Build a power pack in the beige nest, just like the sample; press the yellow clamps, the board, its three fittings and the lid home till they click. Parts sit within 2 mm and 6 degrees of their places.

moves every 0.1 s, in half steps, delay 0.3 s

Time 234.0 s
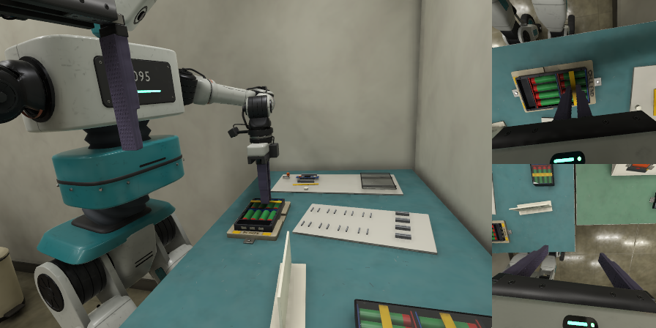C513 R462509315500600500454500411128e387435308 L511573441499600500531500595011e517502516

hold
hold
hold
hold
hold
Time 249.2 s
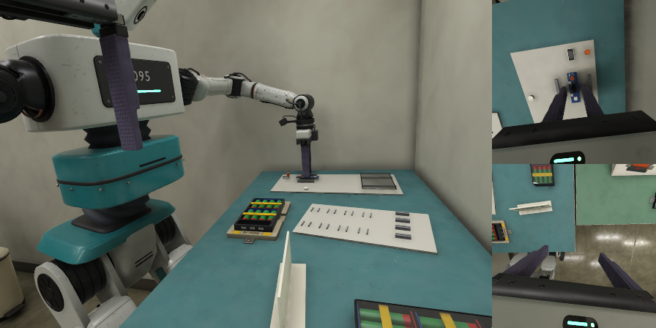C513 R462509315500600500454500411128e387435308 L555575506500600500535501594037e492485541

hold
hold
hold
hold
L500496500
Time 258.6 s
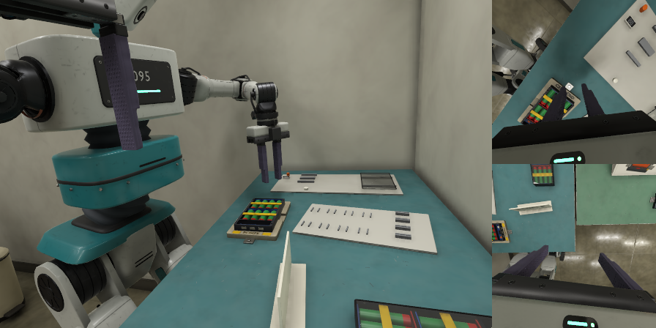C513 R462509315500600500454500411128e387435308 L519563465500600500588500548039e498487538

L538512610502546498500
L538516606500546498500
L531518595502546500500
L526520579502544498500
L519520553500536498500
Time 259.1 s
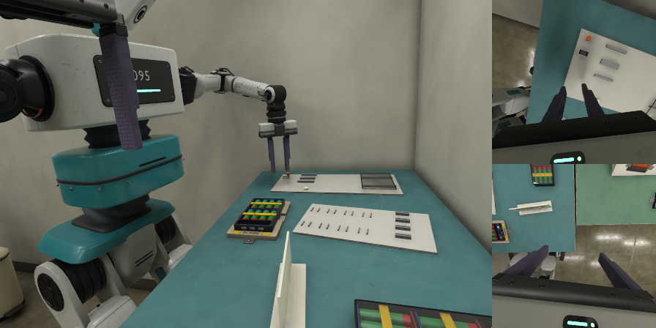C513 R462509315500600500454500411128e387434308 L529565496500600499600500506039e477478548

L511518533500526500500
L505514515502514500500
L503508505502506498500
hold
L500502500
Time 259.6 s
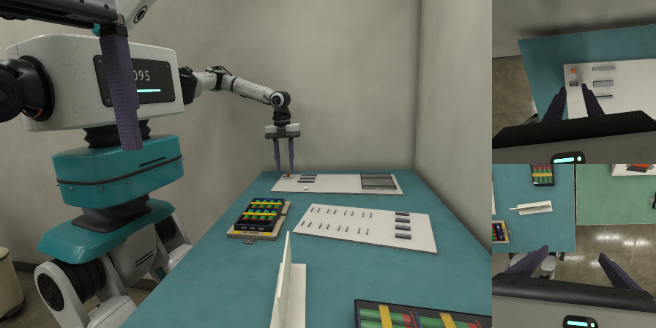C513 R462509315500600500454500411128e387435308 L535570515500600499596500471039e473475548

L500502500500500500500
hold
hold
L500508498500504500500
L498516498500506500500
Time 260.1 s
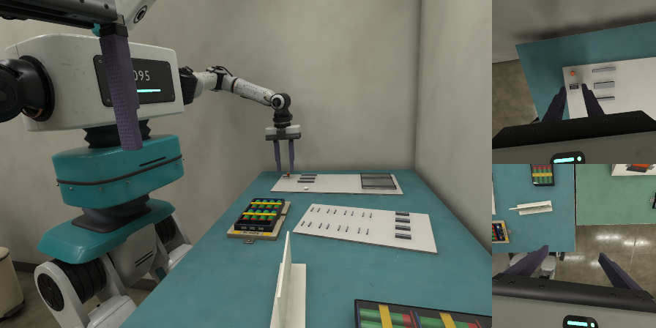C513 R462509315500600500454500411128e387435308 L535572515500600500595500468039e474476548

L498520498500506500500
L500522500
L500518500
L500512500
L500508500
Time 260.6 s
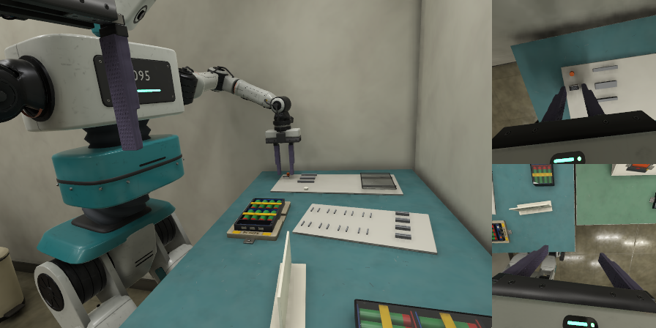C513 R462509315500600500454500411128e387435308 L535575515500600500594500465039e475476548

L500504500500500500484
L500502500
hold
hold
hold
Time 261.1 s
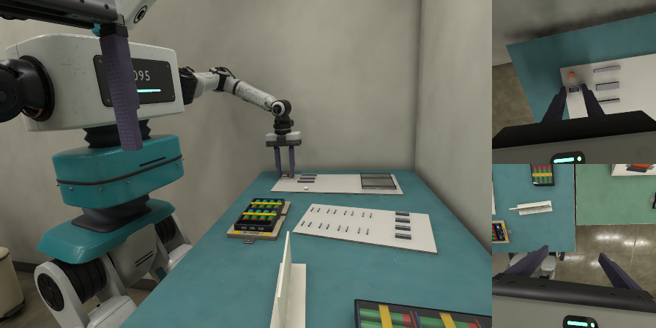C513 R462509315500600500454500411128e387435308 L535578515500600500594500465039e476476548

hold
L500496500
L500474500500500500495
L499452496e483500504
L490450471
L478458440
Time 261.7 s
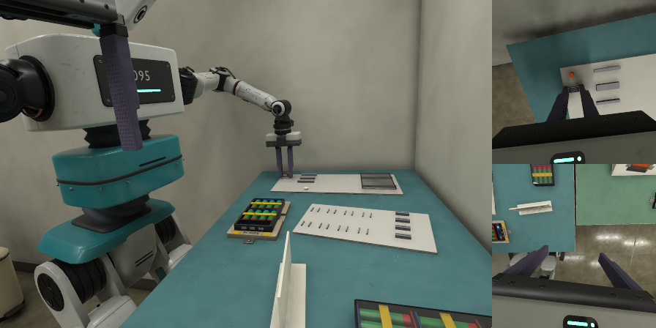C513 R462509315500600500454500411128e387435308 L535578515500600500594500465027e476476548

L471470414
L465478398500498502500
L462486392
L462490390
L462492390
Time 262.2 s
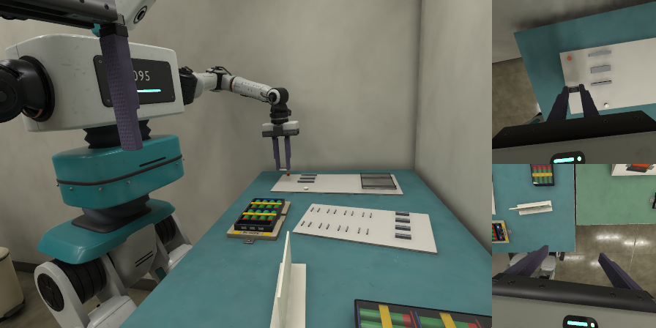C513 R462509315500600500454500411128e387435308 L531566503501600500594499465027e475476548

L462494390500498500500
L462496390
L462498390
L464500390498498502500e589544419
L462502390e586542404
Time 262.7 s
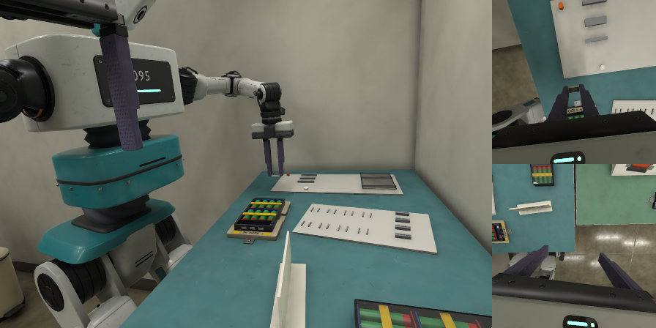C513 R462509315500600500454500411128e387435308 L521563473500600501594500466027e493484541

L462504390e580540393
L462506390e570538382
L464510390500498500500e558536373
L464512392
L467516405
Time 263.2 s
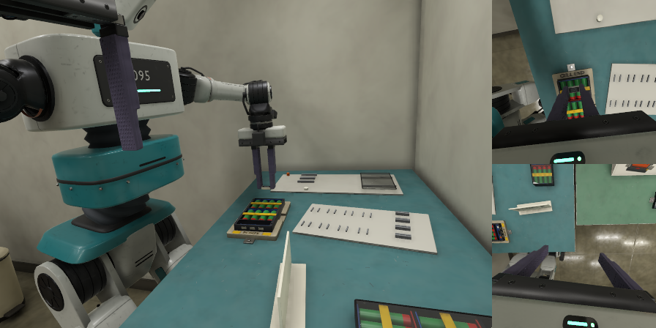C513 R462509315500600500454500411128e387435308 L511563442500600500594500467027e517497517

L472518422
L481520447498498500500
L488518469
L495512485
L499508496
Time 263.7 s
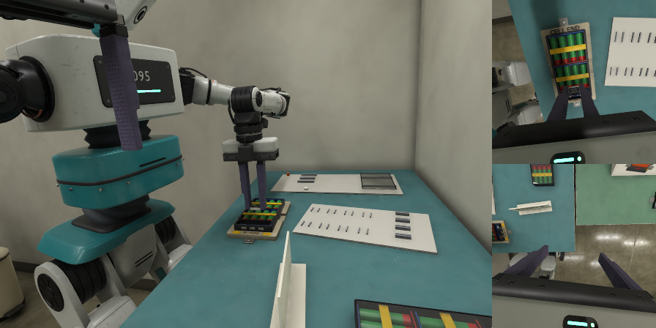C513 R462509315500600500454500411128e387435308 L502567415500600501595501468027e528506485

hold
hold
L500500500
hold
hold
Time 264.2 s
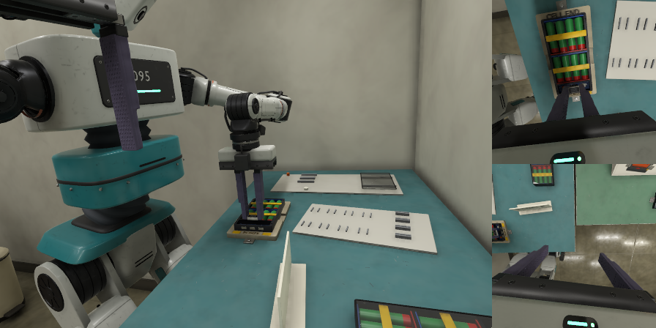C513 R462509315500600500454500411128e387435308 L501570411500600500595500469027e527508481

L500508500
L500516498
L498518498
L500514500
L500510500498500500500
L500506500498500500510
L500502500500500500506
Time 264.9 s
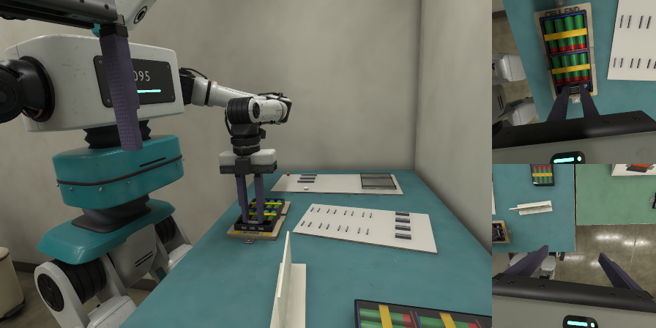C513 R462509315500600500454500411128e387435308 L500573411500600501595500469027e527509481

hold
L500500500
hold
hold
hold
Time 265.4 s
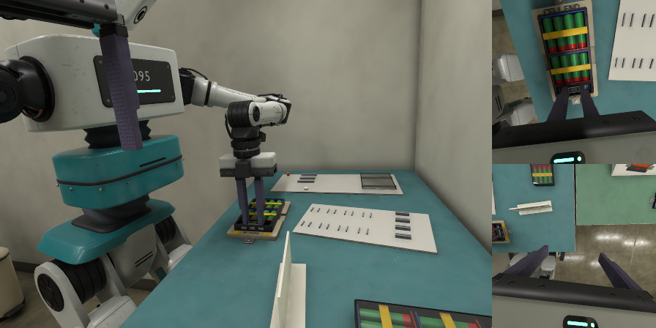C513 R462509315500600500454500411128e387435308 L501574411500600500595500469037e527510481

L500494500
L500488500
L500488500
hold
hold
L500500500500500500467
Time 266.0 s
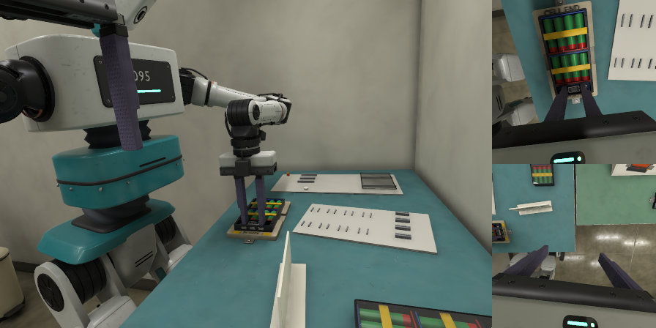C513 R462509315500600500454500411128e387435308 L500573411500600500595500469033e527509481

hold
hold
hold
hold
hold
hold
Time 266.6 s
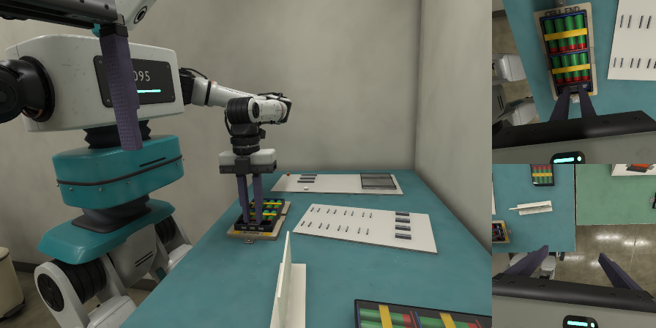C513 R462509315500600500454500411128e387435308 L500572411500600500595500469010e527509481

L500504500
L500510500
L500514500
L500514500
L500520500
L500524500
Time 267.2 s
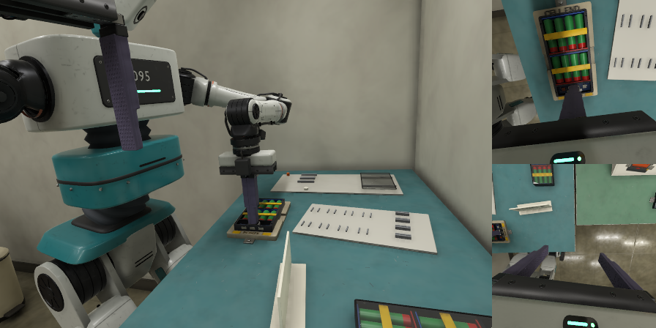C513 R462509315500600500454500411128e387435308 L500573411500600500595500469000e527509481

L500524500
hold
hold
L500500500
L503474505500502500500
L517456524500514500500
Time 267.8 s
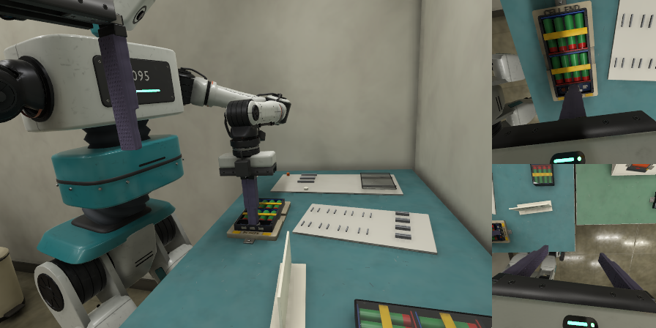C513 R461509315500600500454500411128e387435308 L500574411500600500595500469000e527510481

L533454548500530500500
L548468570500544500500
L561478585500552500527
L564488592500556500500
L564492592500558500500
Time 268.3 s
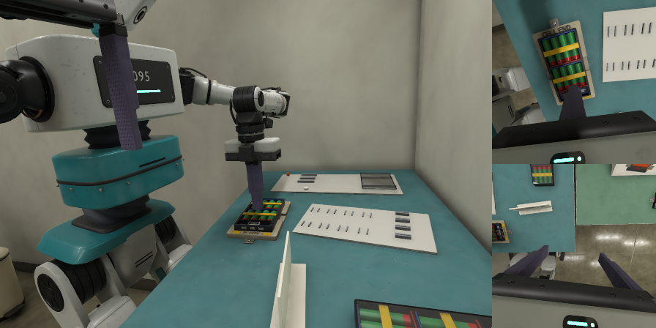C513 R462509315500600500454500411128e387435308 L506566418500600500589500454000e528505487

L564498592500558500500
L566502592502558500500
L566504592502558500500
L564506592500558500500
L564512592500560498500
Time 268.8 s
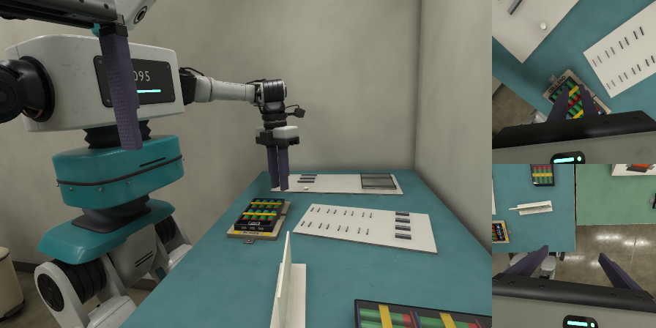C513 R462509315500600500454500411128e387435308 L523563443500600499554499416027e518496517

L563516589500560498500
L557520578502558498500
L546522563502556498500
L532524544500546498500
L519520527500532498500
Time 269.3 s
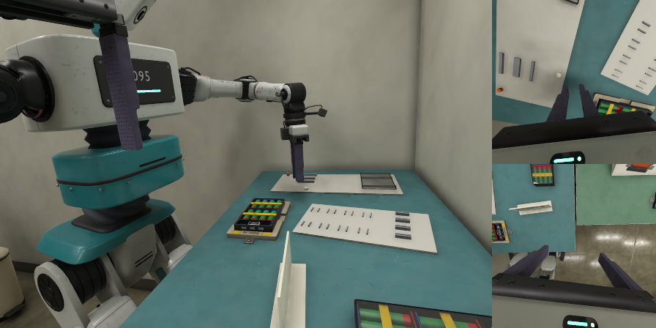C513 R462509315500600500454500411128e387435308 L541566468500600499501499400027e504490533

L508514512502518500500
L503508503500508500500
hold
L500502500
hold
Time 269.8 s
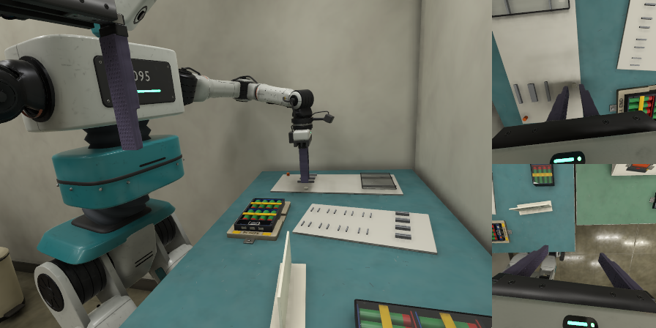C513 R462509315500600500454500411128e387435308 L547571477499600500470500405027e501489535

hold
hold
L500512498
L500522498
L500524498
L500520500
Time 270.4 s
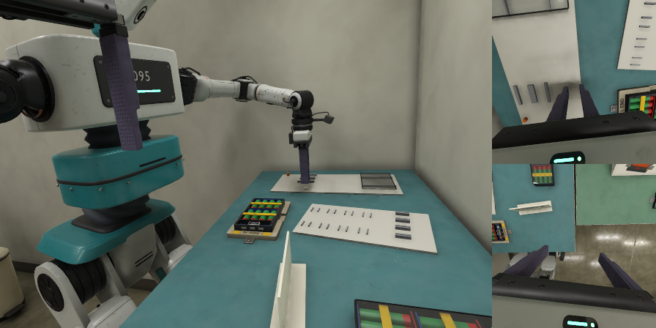C513 R462509315500600500454500411128e387435308 L547572477500600499469499405027e501489535

L500514500
L500508500500502498483
hold
L500500500502500500500
hold
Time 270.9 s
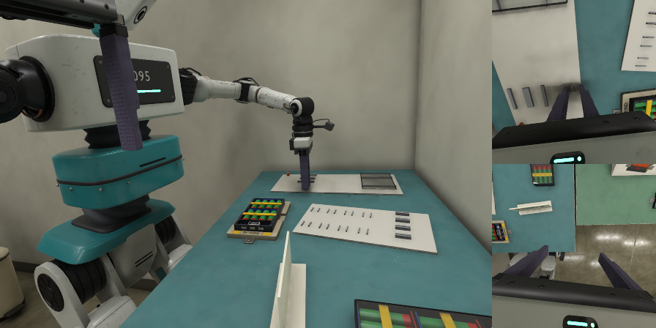C513 R462509315500600500454500411128e387435308 L547577477500600500469500405027e502491534

L500496500
L500474500
L497452495498500500496
L482446471
L466452441
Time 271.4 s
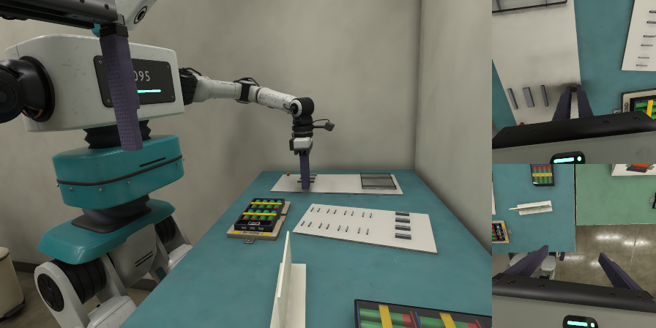C513 R462509315500600500454500411128e387435308 L547576477500600501469501405014e502491534

L449466413e538504467
L438476397502500502500
L436484390
L434492390
L434498390
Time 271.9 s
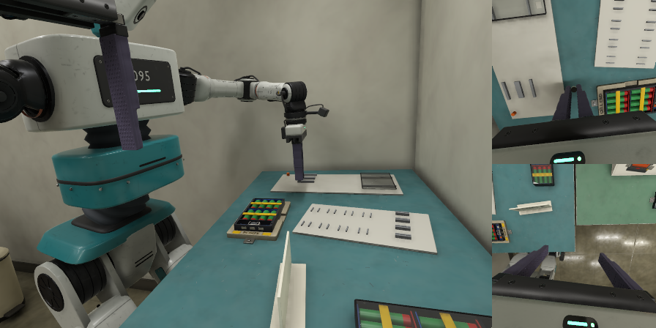C513 R462509315500600500454500411128e387435308 L538564462501600500469500405014e505490532

L434502388e557524398
L432506387e551522386
L435510392e541520386
L443518404e527524395
L454522420498500500500
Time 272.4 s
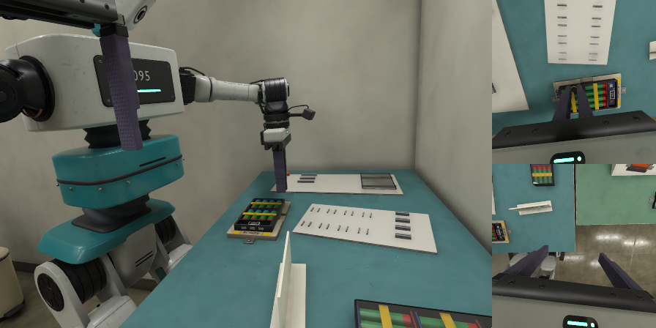C513 R462509315500600500454500411128e387434308 L520563431500600501469501405014e522496509

L469522446
L482520470
L493516486
L497510495
hold
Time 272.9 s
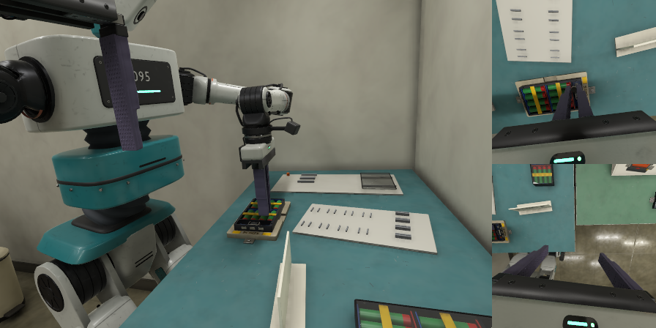C513 R462509315500600500454500411128e387435308 L507568409500600500469501405014e529503481

hold
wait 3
L500508502
L500514502
L500514502
L500510500
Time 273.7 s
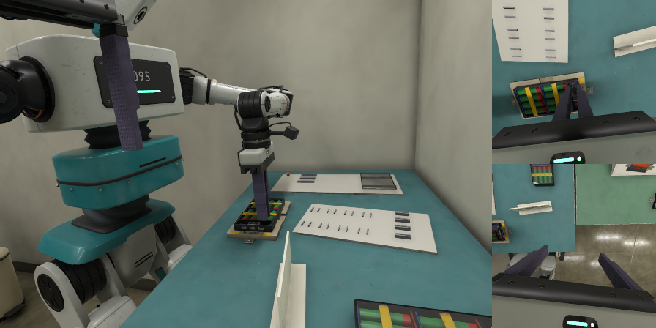C513 R462509315500600500454500411128e387435308 L507570409500600500469500405014e529504481

L500508500
L500506500500500500510
L500502500500500500507
hold
hold
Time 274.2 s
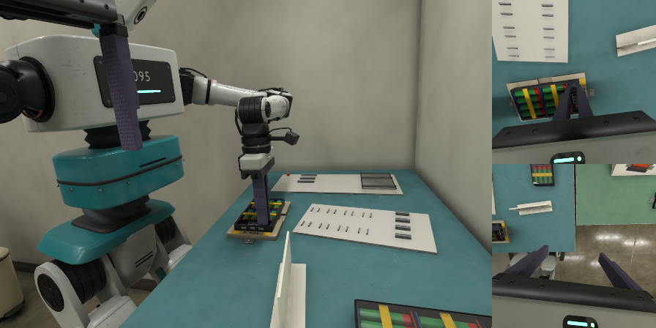C513 R462509315500600500454500411128e387435308 L507573409500600500469500405014e528505481

hold
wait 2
L502498500
L502496498
L502496498
L500496500
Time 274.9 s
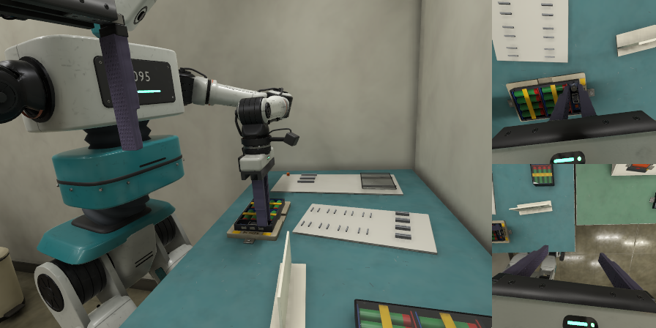C513 R462509315500600500454500411128e387435308 L507573409500600500469500405021e528505481

hold
hold
L500500500500500500479
hold
hold
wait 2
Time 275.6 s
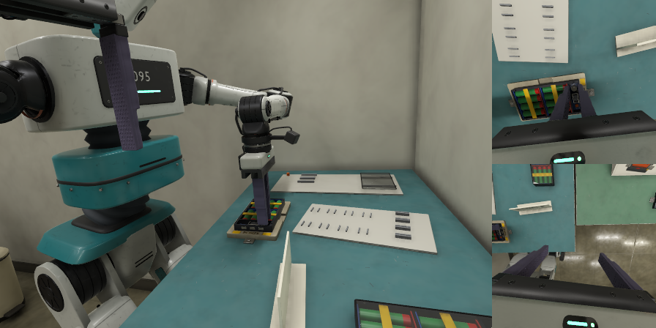C513 R462509315500600500454500411128e387435308 L507572409500600500469500405021e528505481

hold
L500502500
L500504500
L500508500
L500512500
L500516500
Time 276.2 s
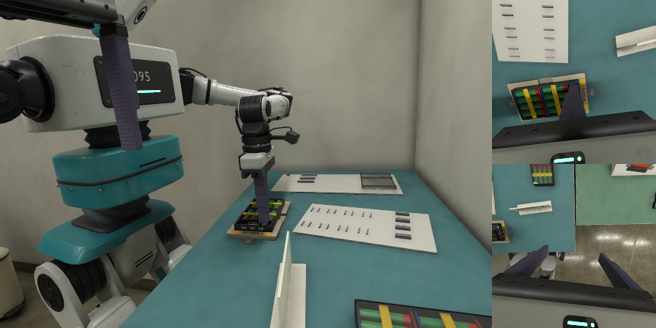C513 R462509315500600500454500411128e387435308 L507572409500600500469500405000e528505481

L500522500
L500526500
hold
hold
L500500500
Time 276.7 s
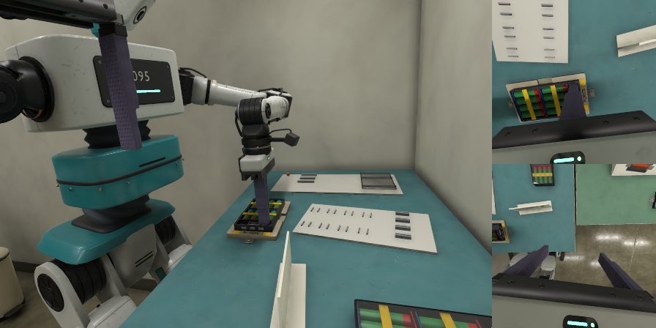C513 R461509315500600500454500411128e387435308 L507573409501600500469500405000e528506481

L501476506
L509458533500498500500
L518456567500496500500
L526470596500494500500
L533480612500492500524
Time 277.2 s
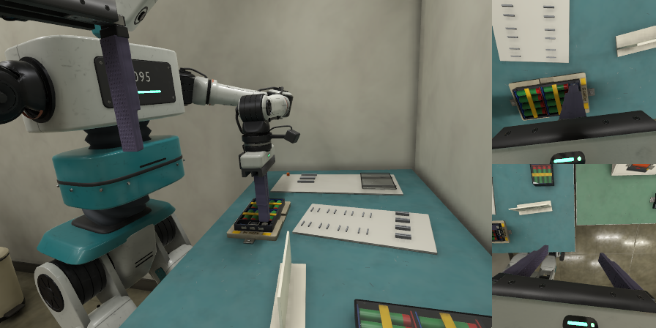C513 R462509314500600500454500411128e387435308 L508570410500600500469500405000e529505481

L532488619500492502500
L533492622500492500500
L533496622502494500500
L533498622502494500500
L533500622502492500500
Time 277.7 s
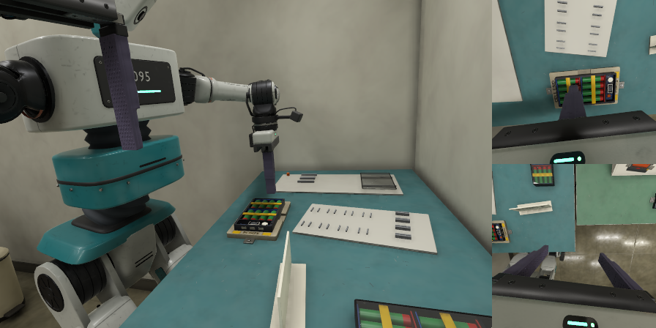C513 R462509315500600500454500411128e387435308 L515563439500600499475499403008e521497511

L533502622502492500500
L535502620502492500500
L535504620500492500500
L535506622500492500500
L535510622502492498500e433478526
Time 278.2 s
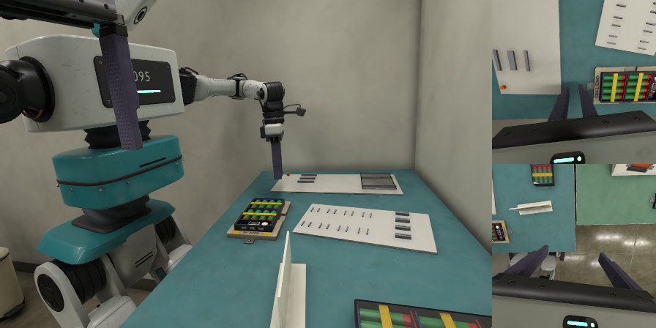C513 R462509315500600500454500411128e387435308 L525563472500600500482500402024e496486539

L534514620502492498500
L534514618500492500500
L529518604502492500500
L525520585502494498500
L518520559502496498500
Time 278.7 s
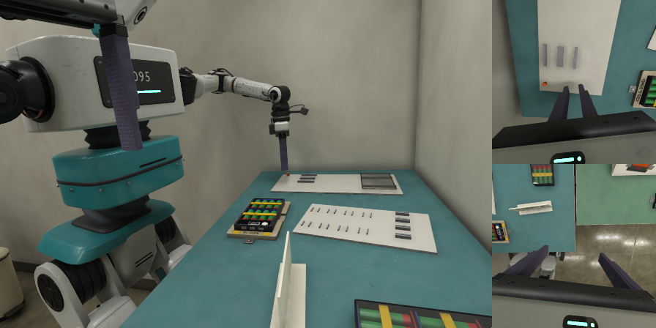C513 R462509315500600500454500411128e387435308 L534566506500600499489499401024e476478548

L510518537500496498500
L504514517
L501508506502498500500
L502504500
L502502500
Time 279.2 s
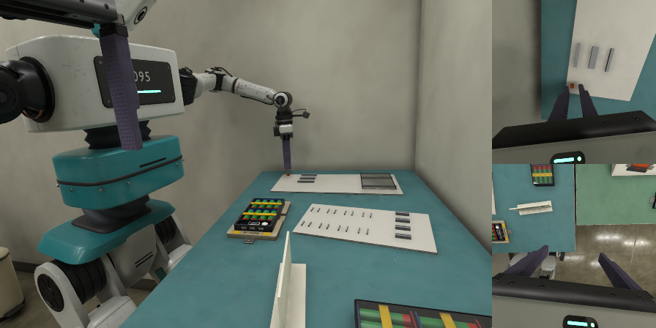C513 R462509315500600500454500411128e387435308 L539571524500600499494499400024e473476549

L500502500
hold
hold
L498508500
L498518502
L498522502
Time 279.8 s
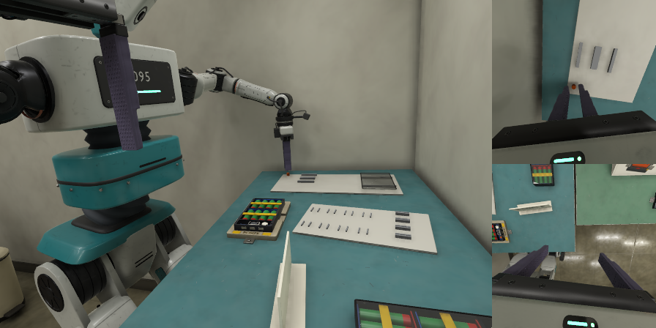C513 R462509315500600500454500411128e387435308 L539572524500600500495500400024e473477549

L500518500
L500512500
L500506500498500500484
hold
hold
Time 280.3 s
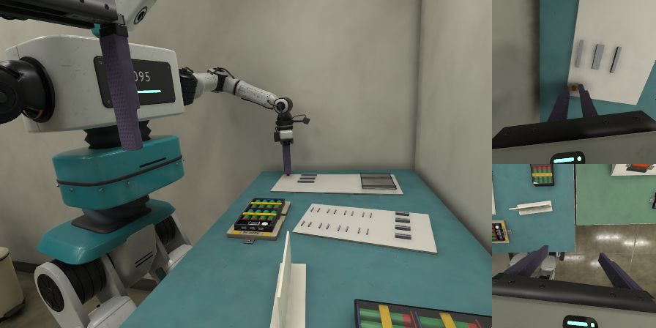C513 R462509315500600500454500411128e387435308 L538576524500600500495500400024e475477548

hold
L500496500
L500474500e489506504
L497452493
L486450468500502500500
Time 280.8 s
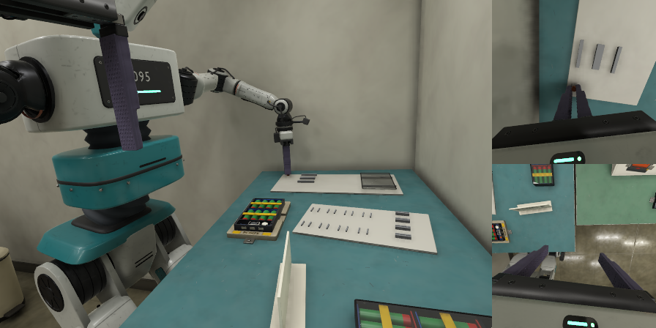C513 R462509315500600500454500411128e387435308 L538576524500600500495500400011e475477548

L473458437502504500500
L463470408502506500500
L456480392500508500500
L451486385500508502500
L452488383498506502500
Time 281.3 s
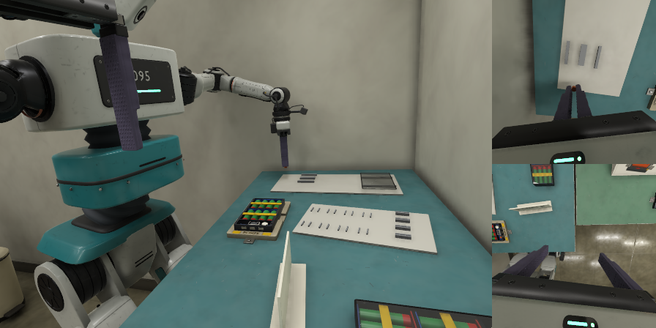C513 R462509315500600500454500411128e387435308 L534565514500600500493500400011e471476549

L454492384498506502500
L452496383500508502500
L452498381500508500500
L452498381498508500500
L452500383498508502500
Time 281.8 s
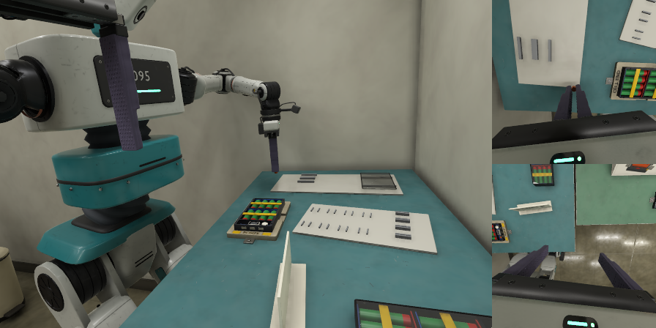C513 R462509315500600500454500411128e387435308 L522562482500600500486500401011e481479546

L452502383500506502500e609546403
L452504383500506502500e604538387
L454504384500508500500e592540368
L454508384498508500500
L454514384498508502500
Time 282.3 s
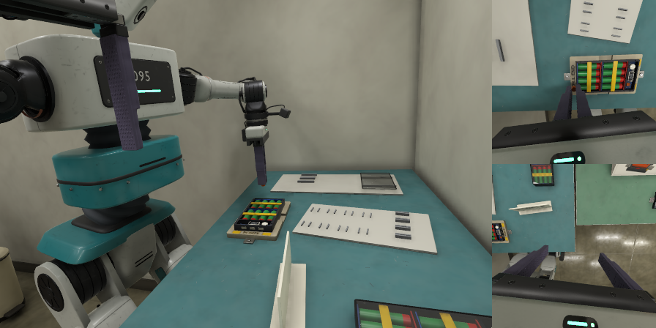C513 R462509315500600500454500411128e387435308 L508562450500600500479501402011e509492528

L457518397498508502500
L465518417498508500500
L475518444498506500500
L485518464498504502500
L494514482
